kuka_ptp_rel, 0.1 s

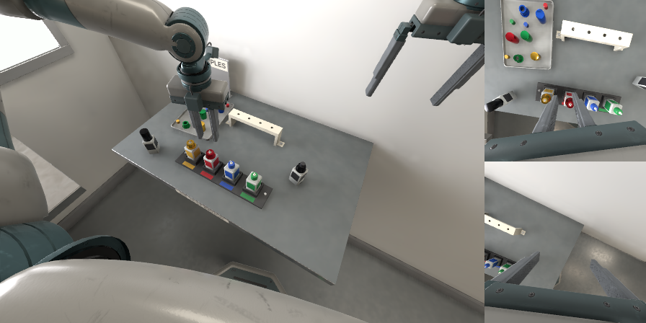R joints 120 42 -103 101 -68 93 -124, 583 -242 269, 0 0 -100, 0 -100 0, 128. L joints 118 44 -117 127 102 -73 78, 478 209 125, 0 0 -100, 3 -100 0, 36. Torso joints 672. Base. Camera 125 17 537, 56 14 -81, 25 -97 0

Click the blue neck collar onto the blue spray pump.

L: PTP_REL {A1 -0.98, A2 -0.20, A3 -0.17, A4 -3.98, A5 0.15, A6 -0.24, A7 -3.65}
